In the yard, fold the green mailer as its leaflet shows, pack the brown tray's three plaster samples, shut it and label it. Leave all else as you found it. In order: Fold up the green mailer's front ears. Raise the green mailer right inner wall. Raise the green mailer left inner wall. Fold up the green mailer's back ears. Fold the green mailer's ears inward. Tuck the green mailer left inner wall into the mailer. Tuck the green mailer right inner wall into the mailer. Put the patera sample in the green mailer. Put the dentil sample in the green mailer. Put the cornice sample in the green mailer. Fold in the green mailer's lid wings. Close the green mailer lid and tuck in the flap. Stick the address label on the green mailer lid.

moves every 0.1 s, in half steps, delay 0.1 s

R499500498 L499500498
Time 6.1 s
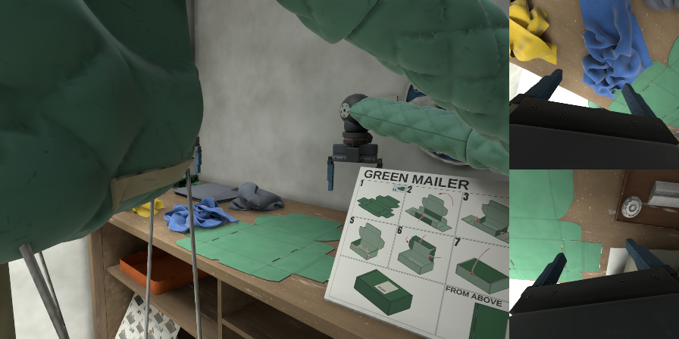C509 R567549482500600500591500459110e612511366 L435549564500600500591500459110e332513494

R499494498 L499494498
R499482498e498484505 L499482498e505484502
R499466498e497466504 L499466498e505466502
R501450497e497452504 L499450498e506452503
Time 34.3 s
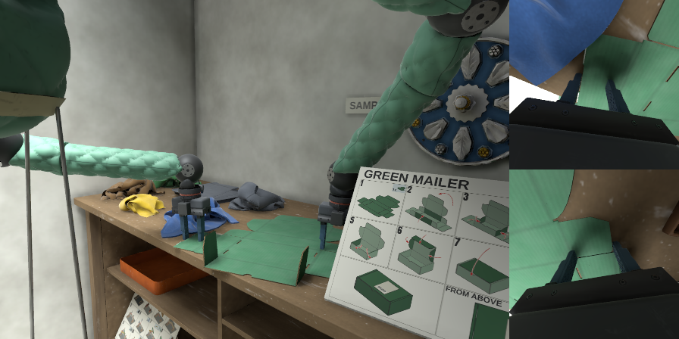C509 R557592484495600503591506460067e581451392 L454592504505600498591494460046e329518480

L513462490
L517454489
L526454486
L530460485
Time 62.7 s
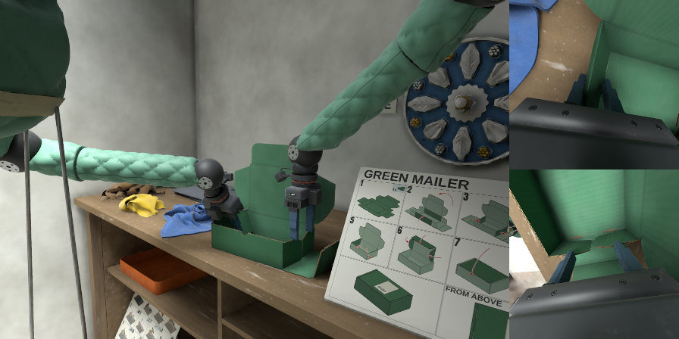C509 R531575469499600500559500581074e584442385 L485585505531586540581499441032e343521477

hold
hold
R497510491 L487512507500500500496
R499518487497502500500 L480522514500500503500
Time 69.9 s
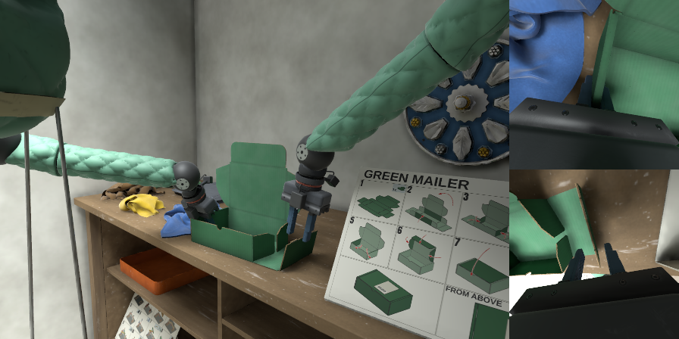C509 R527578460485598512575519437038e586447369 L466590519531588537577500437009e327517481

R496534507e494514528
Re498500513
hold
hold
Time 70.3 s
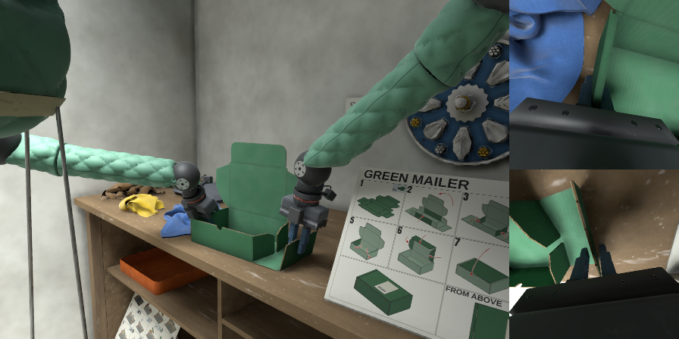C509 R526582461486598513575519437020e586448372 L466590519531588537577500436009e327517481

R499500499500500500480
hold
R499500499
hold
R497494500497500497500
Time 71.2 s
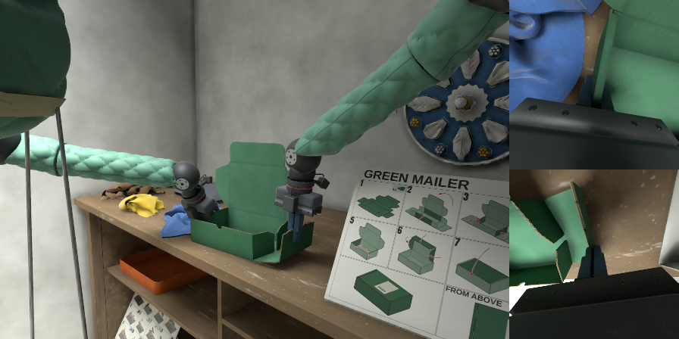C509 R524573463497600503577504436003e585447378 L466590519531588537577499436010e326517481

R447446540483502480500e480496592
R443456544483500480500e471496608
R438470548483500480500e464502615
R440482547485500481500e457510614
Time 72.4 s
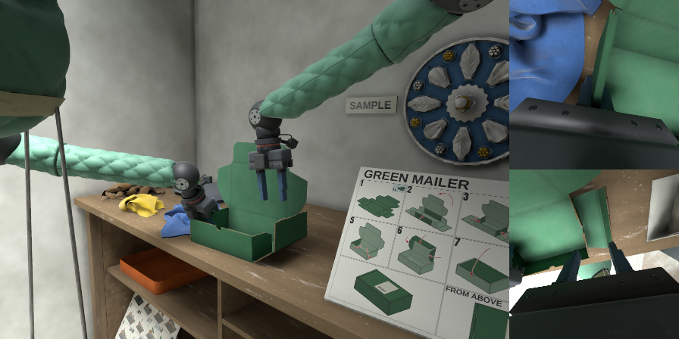C509 R517554470505600496577493436052e584441385 L466590519531587537577500436009e327517481

R568526443525500529500
R559538449521500527500
R543562461519500523500
R524578479517500517500
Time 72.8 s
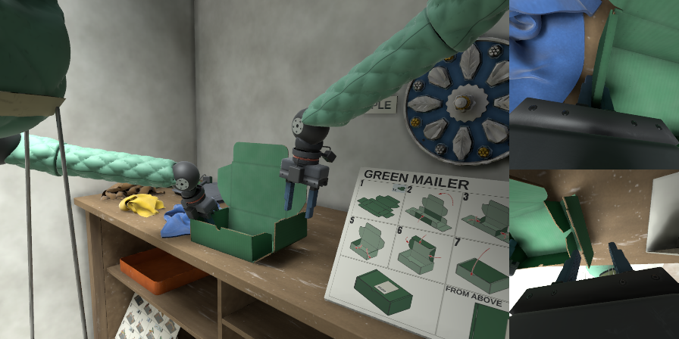C509 R529562460486598512576518437052e588440360 L466590519531587537577500436009e327517481

R510558490
R501522496503500503500
hold
hold
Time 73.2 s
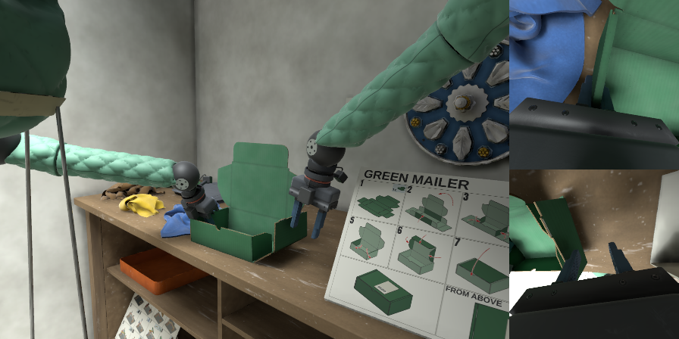C509 R531569458482597516575524438052e588442359 L466590519531587537577500436009e327517481

R477510517508500511500
R456520532517500523500e497514528
R443526541521500527500
R443522544522500526500
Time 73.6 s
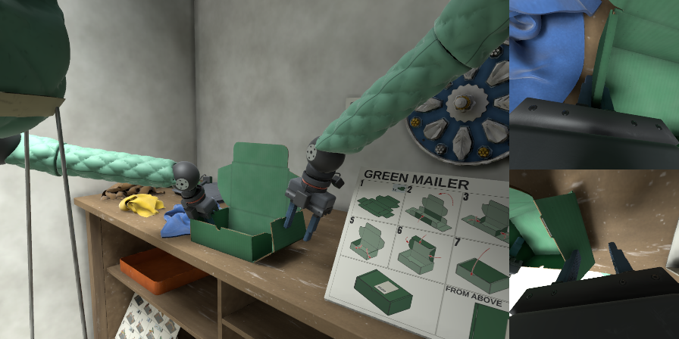C509 R524572464470592525571539441052e587444363 L466590519531587537577500436009e327517481

R438520548522500526500
R433514551519500523500
R430504554514500514500
R435494548506500503496e488518559
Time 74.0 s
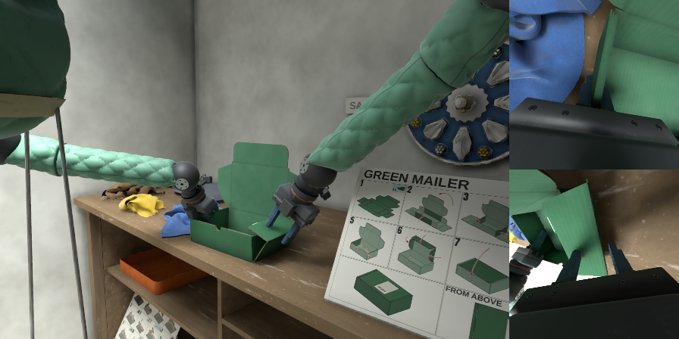C509 R511575475456582536563557447052e585451371 L466590519531587537577500436009e326517481

R460498530502502490500e491508548
R486506514499506479500e494508528
R504510501498510472496e494516514
R508512503498512466496e493522515
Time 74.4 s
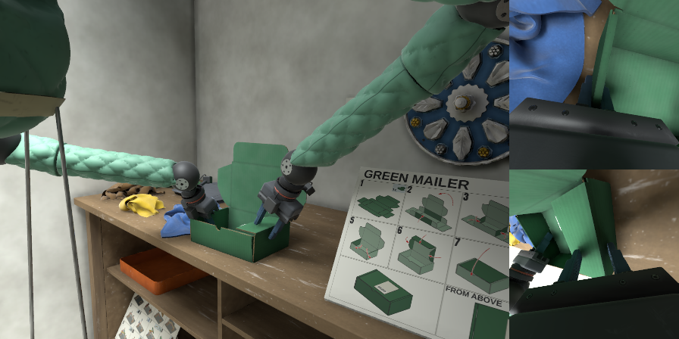C509 R507576479469587537568548444047e584453377 L466590519531587537577500436009e327517481

R508514503499510465496e491524520
R510514504499510462496
R510514504501508463496
R506514506501508460496
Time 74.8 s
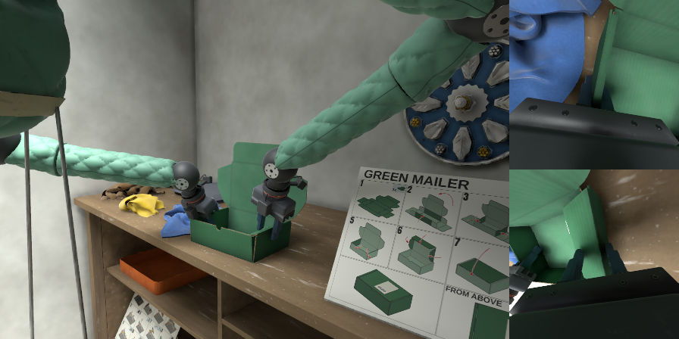C509 R509578480494592538574529439040e582458382 L466590519531587537577500436009e327517481

R506518506499506462500
R507524507499506462496
R510526507501504460500e476532553
R510524507502504462496e474532556
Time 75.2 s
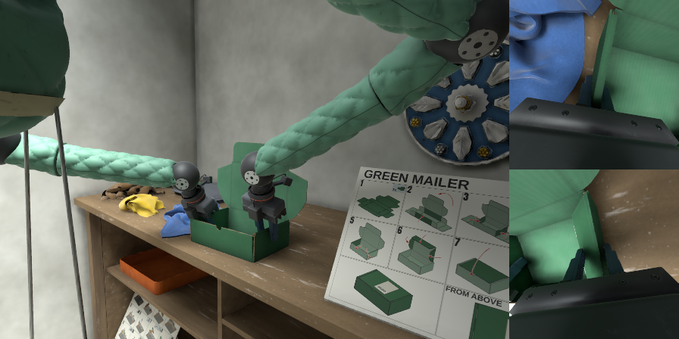C509 R510582481520590538577510437035e578464390 L466590519531587537577500436009e327517481

R506522506502502470500
R504524501
R509524497500500494496
R514522489
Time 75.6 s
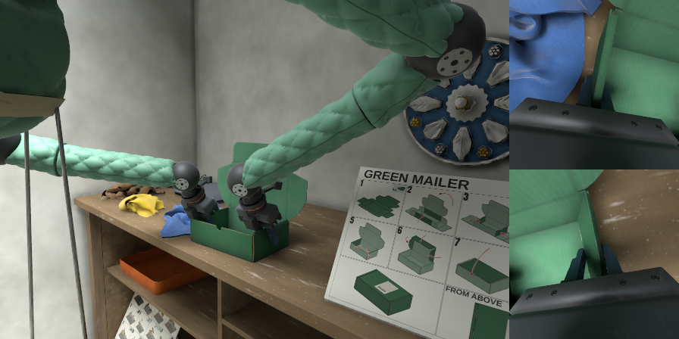C509 R511586483531586539577501436029e575468395 L466590519531587537577500436009e327517481

R517516486499500499496
R512510489
R506506494499500499496
hold
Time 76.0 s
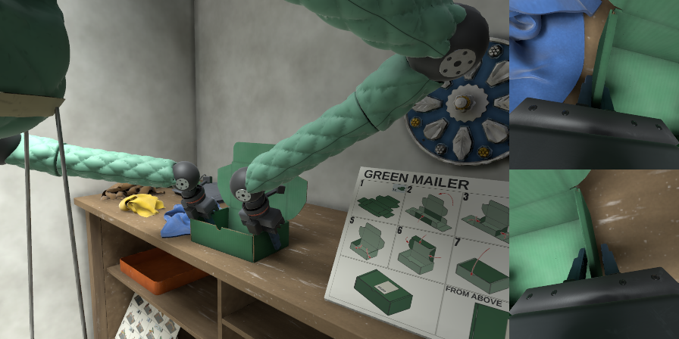C509 R513587482531586540577501437024e575469394 L466590519531587537577500436009e327517481

R504504496499502499496
hold
R504504496497500497496
hold
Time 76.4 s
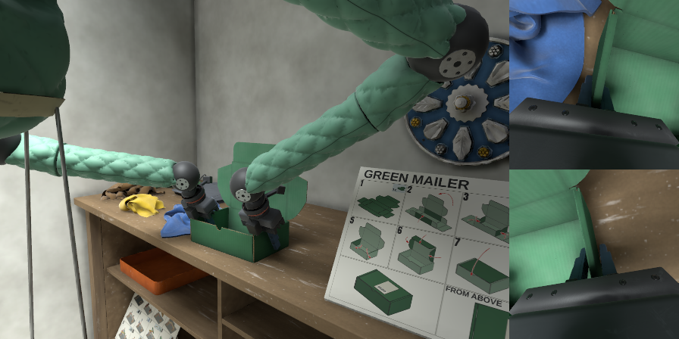C509 R513587481531586539577501436019e575469394 L466590519531587537577500436009e327517481

R504502496499500499496
hold
R504502496499502499496
hold
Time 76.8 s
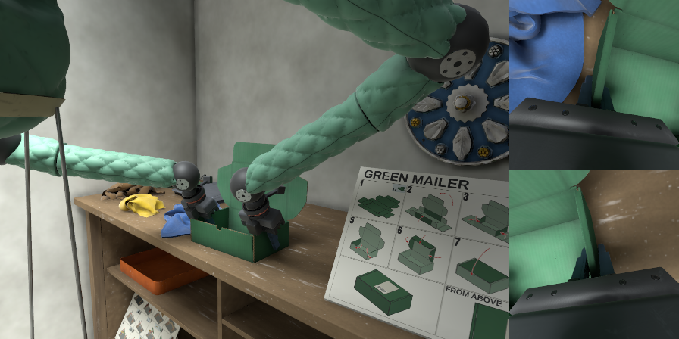C509 R513588481531586539577501436015e575469394 L466590519531587537577500436009e327517481

R504502496499500499496
hold
hold
R504502496497502497497
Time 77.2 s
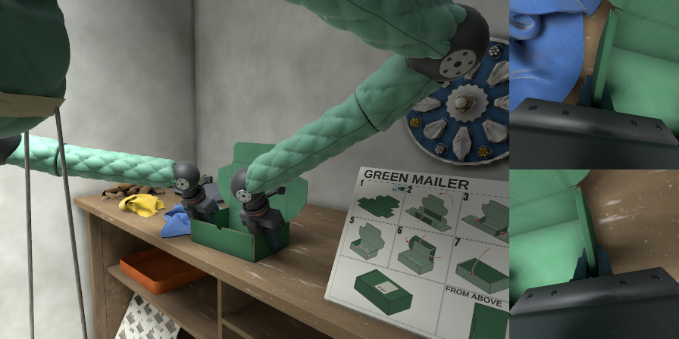C509 R513588481531587540577501437013e575469394 L466590519531587537577500436009e327517481

R504506496497502497497
R504516496499500499497
R506526494499500499497
R504534493
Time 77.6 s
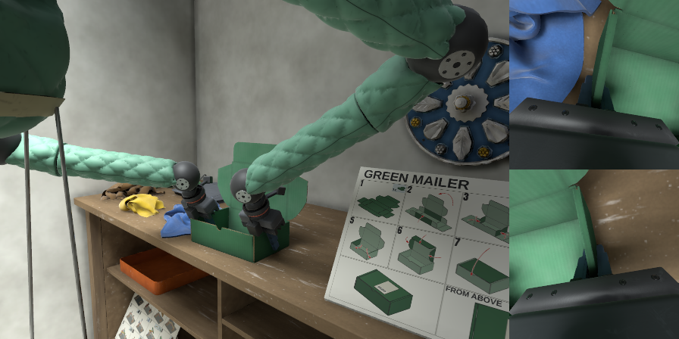C509 R513588481531587539577501436011e575469394 L466590519531587537577500436009e327517481

R504536493499500499497e491512511
hold
hold
hold
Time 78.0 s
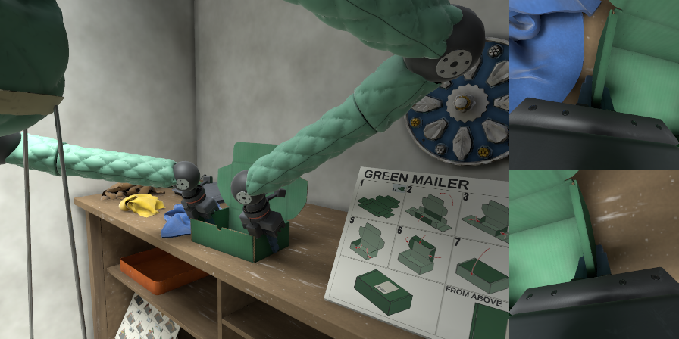C509 R513590481530588537577500436010e575469395 L466590519531587537577500436009e327517481

R504520499
R504512499
R503506500
hold
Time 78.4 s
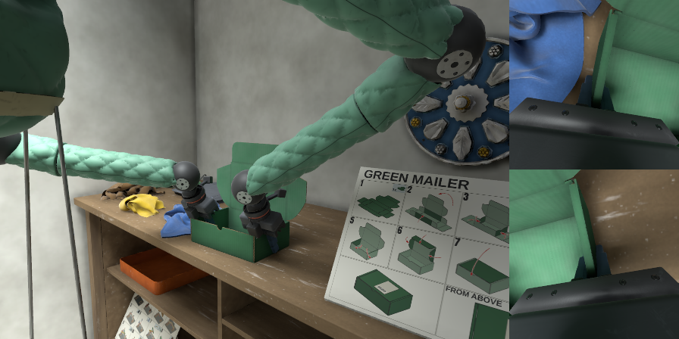C509 R513590481530588537577500436010e575469395 L466590519531587537577500436009e327517481

hold
R503502500504500496508 L497504500503500497509
R503498500504500496516 L497500500503500497517
hold
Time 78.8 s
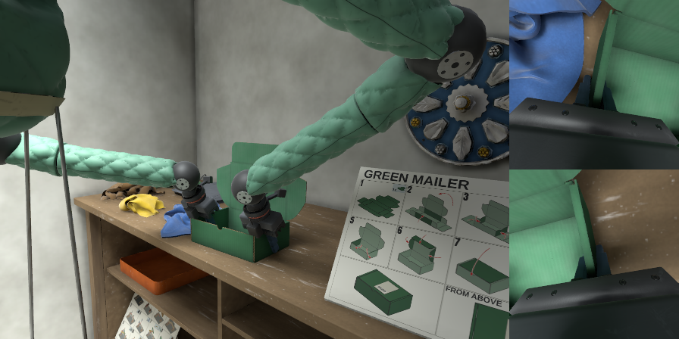C509 R513589481530588537577500436024e575469395 L466589519531587538577500436026e327517481

R501500499
hold
R497496494 L494496497
R485466481 L483466483
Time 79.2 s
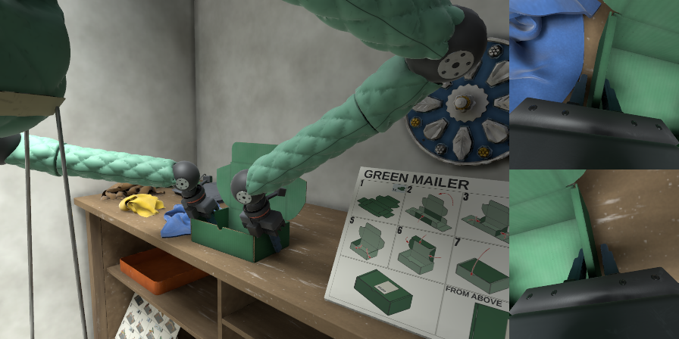C509 R513589481532587538577500436026e575469394 L466589519531587538577500436026e326517481

R472430466e516474482 L471430467e460482513
R464406457e519464479 L463404455e453472518
R465400456501500499540e519462476 L461404457500504500510e454470519
R488404464500500500540e520458466 L467428471500516503500e460464522
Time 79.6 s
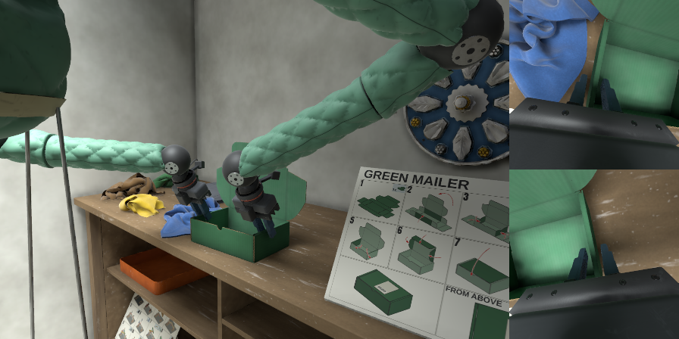C509 R507571473532586539577500436026e579462389 L459572511532587538577500436026e317512484

R517410478500498500540e525448454 L469452488498528507500
R545416490496490501534 L473462498498536510500
R561428497493482501500 L479468498498536510500
R574438501491476503500 L483466503498536510500
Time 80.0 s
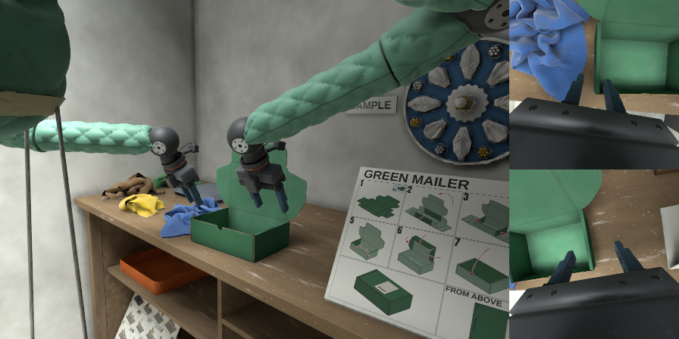C509 R517552470528588539582499443072e585450375 L454562510535589529557504418036e310502490

R579444507491470503500 L489462508500536508500
R586450511489468503500 L493458513500538508500
R589458514489468503500 L495458515498538510500
R587466519490468504500 L498456518497536508500
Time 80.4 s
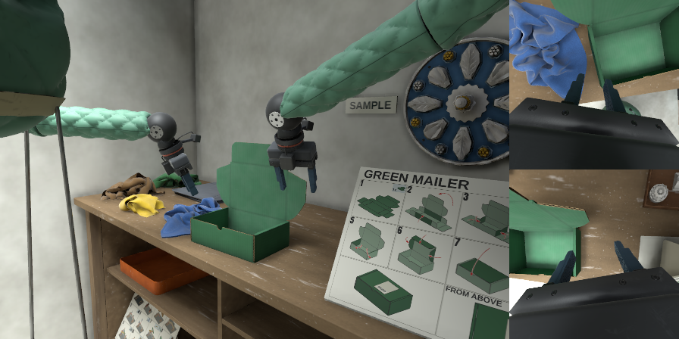C509 R533543473518591537592497461072e588439359 L453554512536591520536507407036e308491497

R592474520490468504500 L502454520497536508500e514442534
R594482523489468503500e502476479 L502454520498536510500e518442533
R596492524490468501500 L505456520498536510500e521446530
R592506523490468501500 L505462520500536508500e521454524
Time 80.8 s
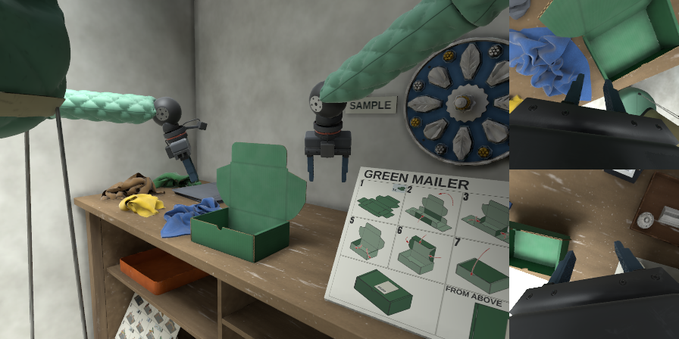C509 R553539478508594533599498484072e588434352 L454545516533594510510507401036e310480503

R592522520489466503500 L507462521500538508500
R583536520491470503500 L510466521498536510500
R580550514493476501500 L512470524498536510500
R576564507496484501500 L517476526500536508500
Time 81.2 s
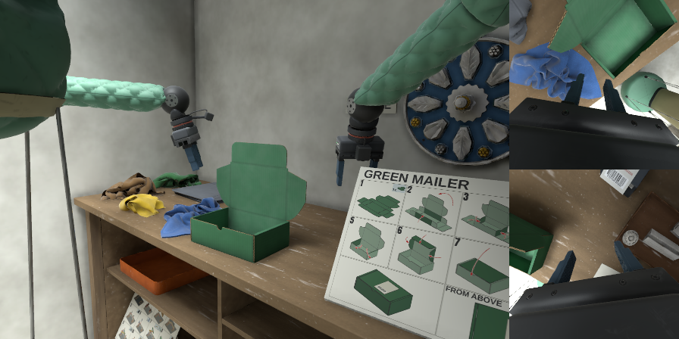C509 R571546482499596527600500505072e588435356 L456538522528596501483506402036e316471508

R569574500497490500500 L519482529500536508500
R562582493e496520540 L524486530500536508500
R557584487 L528492534498536510500
R555584483 L530494537498536510500
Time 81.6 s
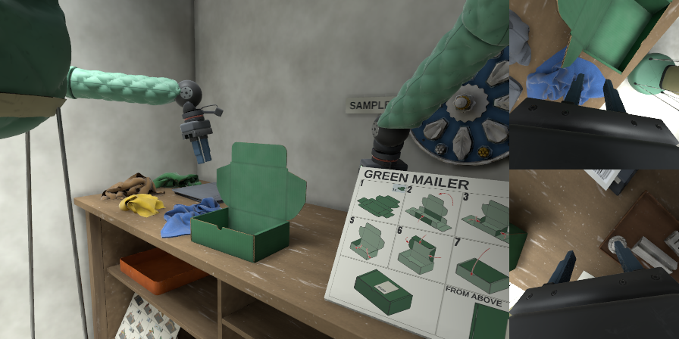C509 R587565481497597526600500510072e588439362 L463535530520598493454503411036e326466510

R556584477 L535498539500536508500
R554582476 L537504542501530507500e576484504
R551576475 L535506542500524506500
R531548484 L519504526500514503500
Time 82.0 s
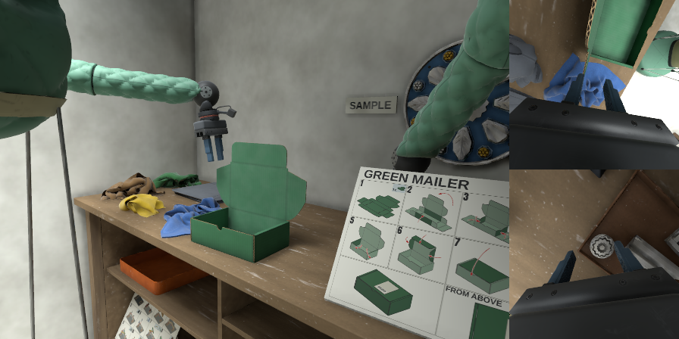C509 R598581477497597526600500510072e587446367 L470535538514598489438500422036e341463511

L504504507
hold
hold
hold
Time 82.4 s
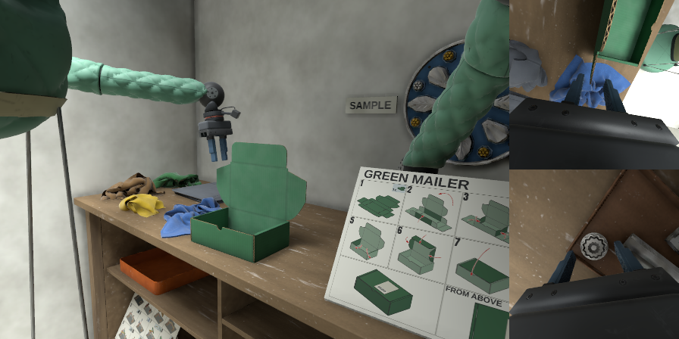C509 R599583476498597526600500510072e586447367 L470535539513598489436500423036e342463511

hold
R499500499 L499500499
R499500499 L499500499
hold
hold
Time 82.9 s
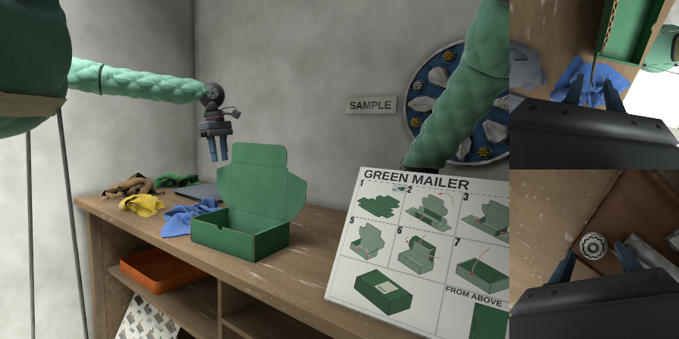C509 R599583476498597526600500509072e586447367 L471536539513598489436500423036e343463511

R499502501500498500494
R499506504500494500500
R497510503
R497512500
R497518500
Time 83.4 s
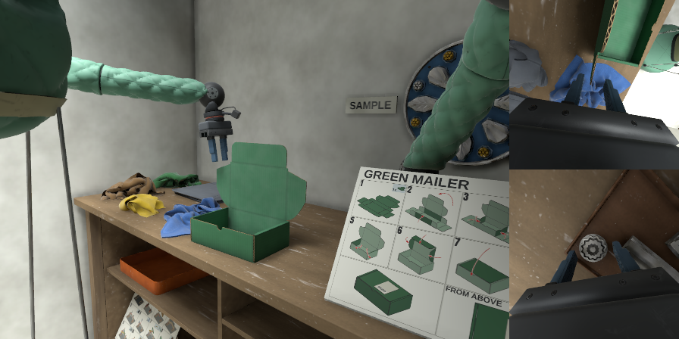C509 R599585477497597526599500512066e586448369 L471536539513598489436500423036e343463511

R497522500e494512523
R496524499e494512523
R499518499e495512521
R499510499
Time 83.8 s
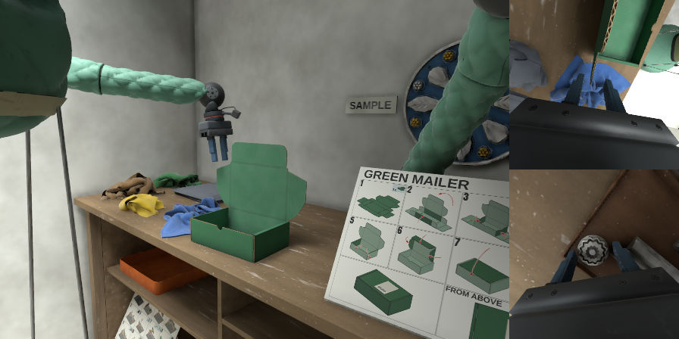C509 R599590477497597526599500512066e585450372 L471536539513598489436500423036e343463511

R499502499
hold
R497498497500500500482
hold
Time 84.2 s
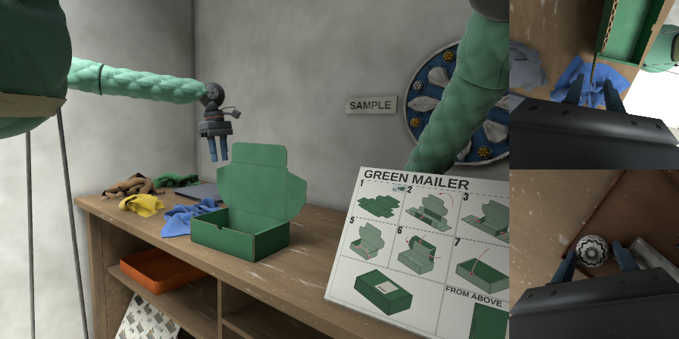C509 R599590477497597526599500512066e585450372 L471536539513598489436500423036e343463511

hold
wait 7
R496498499
hold
hold
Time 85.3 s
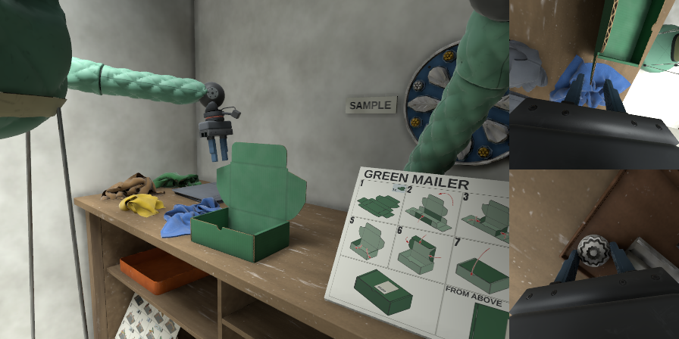C509 R599590477497597526599500512056e585450372 L471536539513598489436500423036e343463511

hold
R499460499
R496420499
R484396504
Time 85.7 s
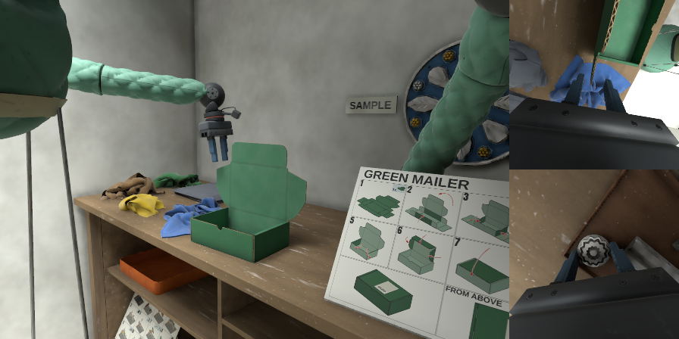C509 R599582477497597526599500512056e586446368 L471536539513598489436500423036e343463511

R466398508
R453400512500502500500e506464475
R443404513500506500500
R430412511500510500500
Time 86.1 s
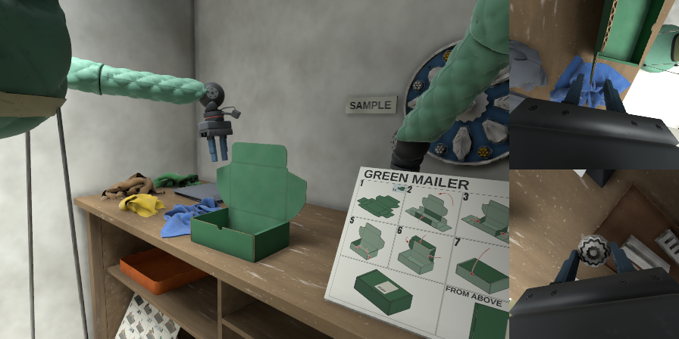C509 R591562479498596526599500510056e588438360 L471536539513598489436500423036e343463511

R422422506499514501500
R416430506499518501500
R409436504500518500500
R404444501500518500500
